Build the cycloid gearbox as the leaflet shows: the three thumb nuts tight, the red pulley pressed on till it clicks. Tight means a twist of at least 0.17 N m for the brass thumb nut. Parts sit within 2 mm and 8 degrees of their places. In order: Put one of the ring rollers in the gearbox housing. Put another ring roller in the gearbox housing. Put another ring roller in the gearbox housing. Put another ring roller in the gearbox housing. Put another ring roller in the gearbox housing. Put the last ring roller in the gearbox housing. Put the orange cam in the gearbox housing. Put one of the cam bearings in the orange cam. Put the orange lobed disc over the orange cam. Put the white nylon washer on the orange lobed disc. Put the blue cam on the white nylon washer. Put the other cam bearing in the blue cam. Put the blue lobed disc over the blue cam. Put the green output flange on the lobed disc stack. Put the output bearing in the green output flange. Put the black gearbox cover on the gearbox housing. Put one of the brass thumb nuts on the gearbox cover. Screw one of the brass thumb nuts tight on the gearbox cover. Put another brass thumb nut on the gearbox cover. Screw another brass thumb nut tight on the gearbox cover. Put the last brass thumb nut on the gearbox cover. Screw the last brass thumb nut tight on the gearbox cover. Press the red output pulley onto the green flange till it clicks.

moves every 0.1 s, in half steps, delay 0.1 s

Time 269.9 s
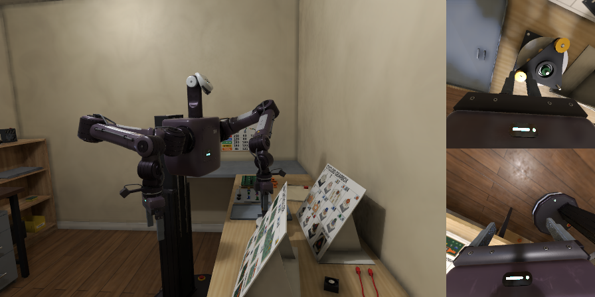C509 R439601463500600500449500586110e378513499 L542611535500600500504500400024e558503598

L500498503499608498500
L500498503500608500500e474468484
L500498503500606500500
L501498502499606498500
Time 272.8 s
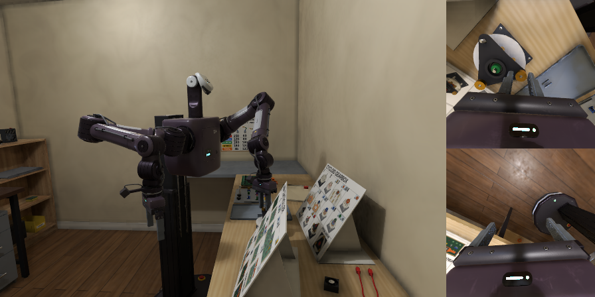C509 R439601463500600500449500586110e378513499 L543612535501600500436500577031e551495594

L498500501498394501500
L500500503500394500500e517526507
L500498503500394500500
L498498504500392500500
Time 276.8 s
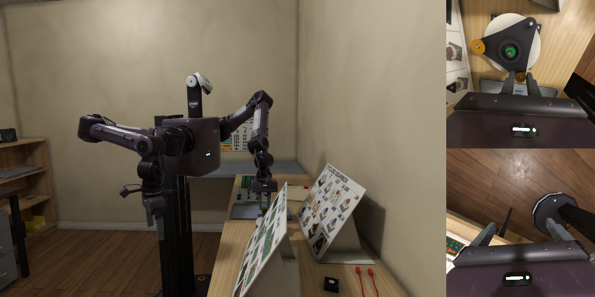C509 R439601463500600500449500586110e378513499 L542612535500600500401500514025e548491592

L501498502499616498500e500502497
L501498502499616498500e495500493
L500498500500608500500e498502497
L498498501500568500500
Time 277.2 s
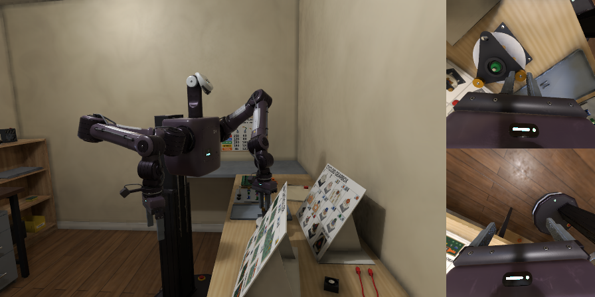C509 R439601463500600500449500586110e378513499 L543612535500600500447500585025e547490592

hold
hold
hold
L500498503499502498514
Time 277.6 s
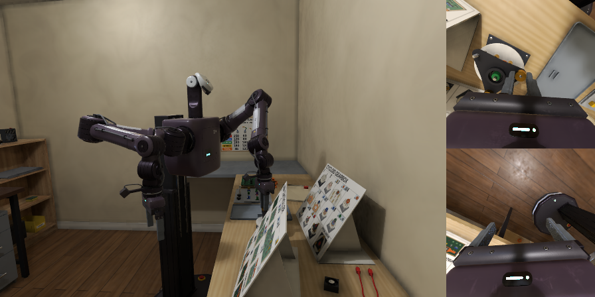C509 R439601463500600500449500586110e378513499 L543612535500600500475500597024e547490592

L500498503500502500507
L500498503500500500500
hold
hold
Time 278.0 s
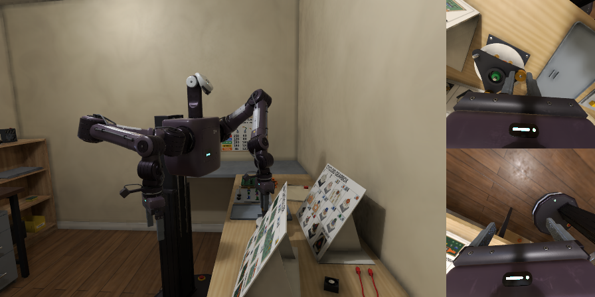C509 R439601463500600500449500586110e378513499 L543612535500600500475500597029e547490592

hold
L498500501500480500500
L498500501500446500500
L500500503500422500500
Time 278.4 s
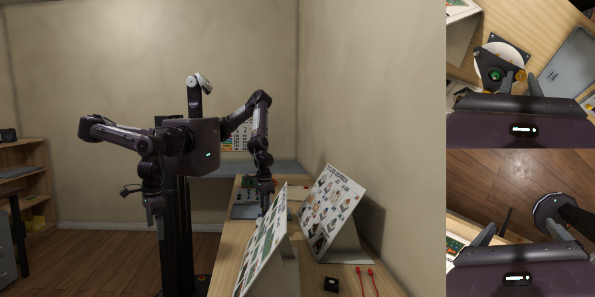C509 R439601463500600500449500586110e378513499 L543612535500600500464500593031e547491592

L501500504500414500500
L500498503500432500469
L498498501499468498500
hold
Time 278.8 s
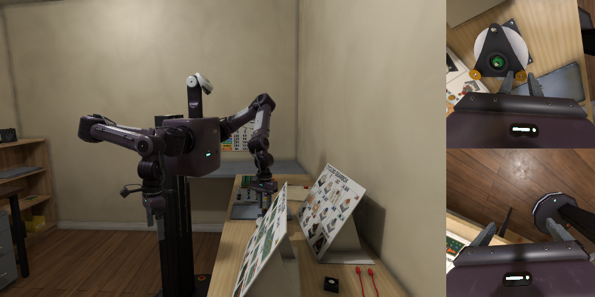C509 R439601463500600500449500586110e378513499 L543612535500600500421500561031e552495594

hold
hold
hold
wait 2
L501498502500524500500
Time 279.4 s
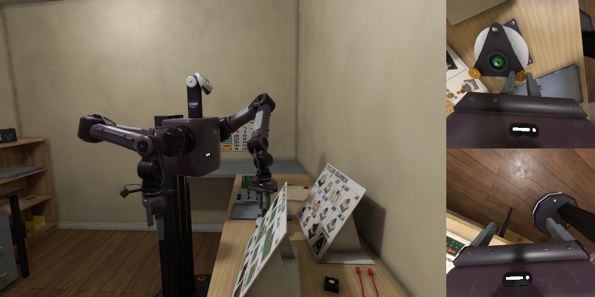C509 R439601463500600500449500586110e378513499 L542612535501600500420500561024e552496594

L501498502500566500500
L501498502500594500500
L501498502500604500500
L501498502500582500500
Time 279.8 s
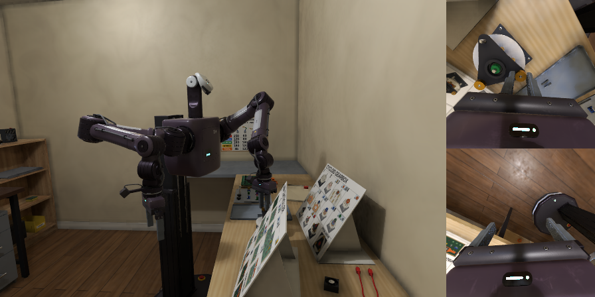C509 R439601463500600500449500586110e378513499 L542612535500600500451500587025e549493593

L500498503500540500500
hold
hold
hold
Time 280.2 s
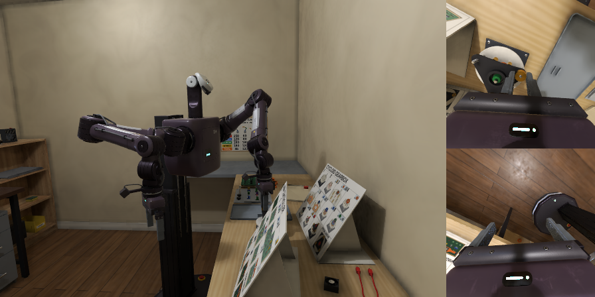C509 R439601463500600500449500586110e378513499 L543612535500600500486500599024e547490592

L500498503498500501515
L500498503498500501507
hold
hold
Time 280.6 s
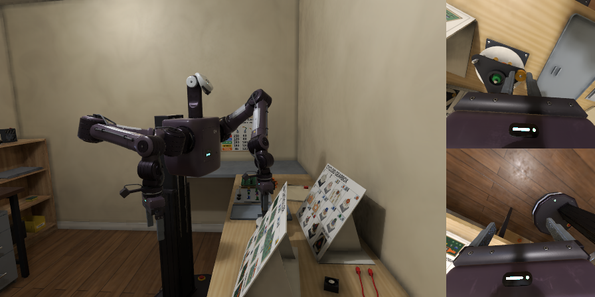C509 R439601463500600500449500586110e378513499 L543612535500600500486500599027e547490592

hold
L498500501
L498500501499476498500
L500500503500430500500
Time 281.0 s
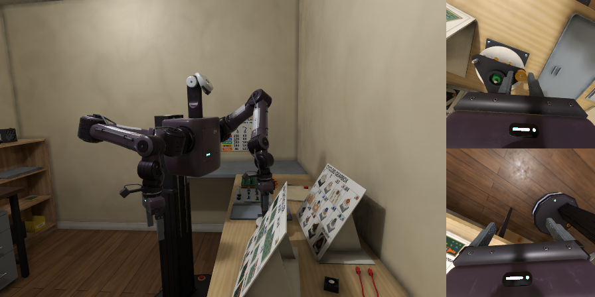C509 R439601463500600500449500586110e378513499 L543612535500600500484500599031e547490592

L500498503500400500500
L500498503500392500500e523526508
L500500503500390500500
L500500503500390500500
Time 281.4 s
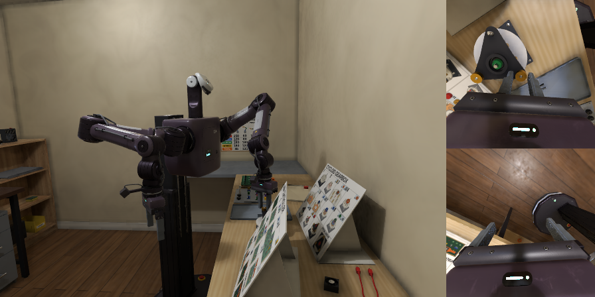C509 R439601463500600500449500586110e378513499 L543612535500600500421500562031e552495594

L498498501500390500500
L500498503499390498500
L500500503499390498500e516526506
L498500504500390500500
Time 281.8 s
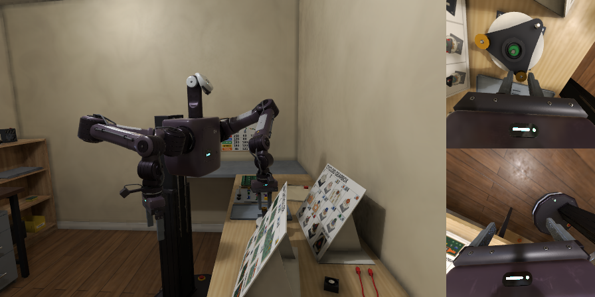C509 R439601463500600500449500586110e378513499 L543612535500600500402500482031e557502597

L498498501500390500500
L498498501500390500500
L500500503499390498500
L500500503499390498500e511526505
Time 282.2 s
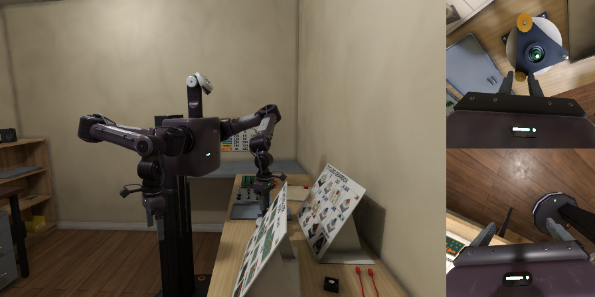C509 R439601463500600500449500586110e378513499 L543611535500600500448500415031e561509599

L500498503498390501500
L500498503498390501500e504520499
L498500504500414500469e498496497
L498500504500460500500
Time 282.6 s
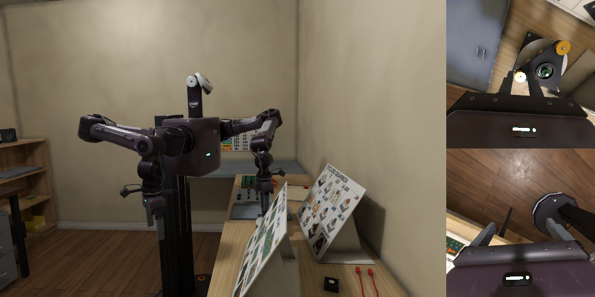C509 R439601463500600500449500586110e378513499 L543612535500600500527500404031e563514601

L498498501500490500500
L498498501
hold
hold
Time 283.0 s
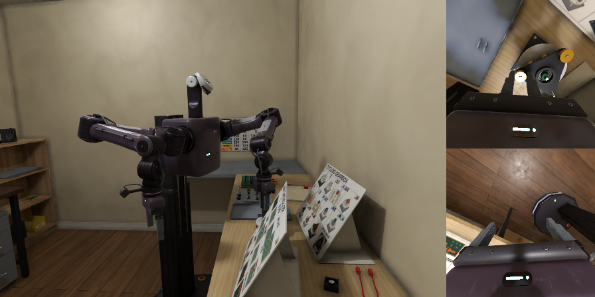C509 R439601463500600500449500586110e378513499 L543612535500600500537500407024e563513600

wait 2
L500498503500526500500
L500498503500572500500
L498500501500602500500e487468492
L498500501500612500500
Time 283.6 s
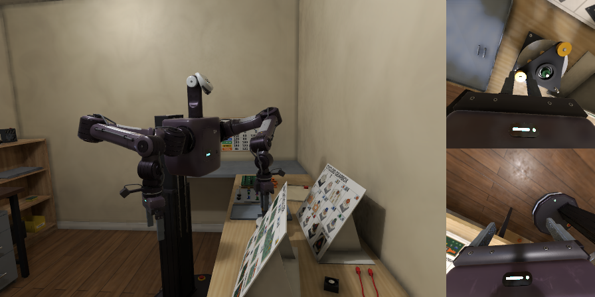C509 R439601463500600500449500586110e378513499 L543612535500600500512500401025e562512600

L501498502500612500500
L500498503500612500500
L500498503500612500500e480466489
L500498503500612500500
